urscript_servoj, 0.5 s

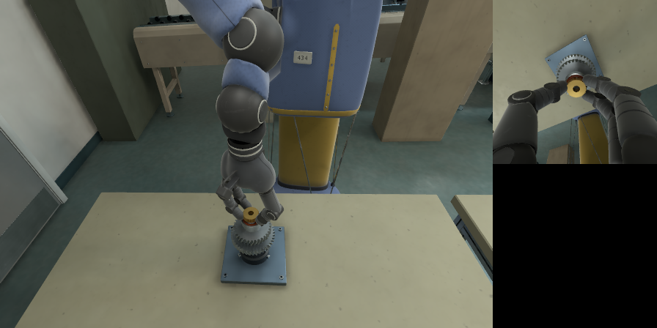R joints 134 19 -138 101 -52 35 -80, 790 -132 181, 0 0 -100, -41 -91 0, 24, tips 0 -24 176, 15 23 177, -15 23 177. Torso joints 611. Base. Camera 1139 -42 649, -72 -19 -67, -19 98 -7
servoj([2.3365, 0.3382, -2.4141, 1.7648, -0.9153, 0.6022, -1.3962])
rq_move(215)
set_thumb([0.000, -0.024, 0.176])
set_index([0.015, 0.023, 0.177])
set_middle([-0.015, 0.023, 0.177])
set_torso([0.611])
set_base([0.000, 0.000, 0.0000])

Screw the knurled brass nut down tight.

servoj([2.2648, 0.3982, -2.2866, 1.7450, -1.0643, 0.5570, -0.4555])
rq_move(239)
set_thumb([0.000, 0.004, 0.163])
set_index([0.015, 0.002, 0.170])
set_middle([-0.015, 0.001, 0.169])
set_base([0.000, 0.000, -0.0001])
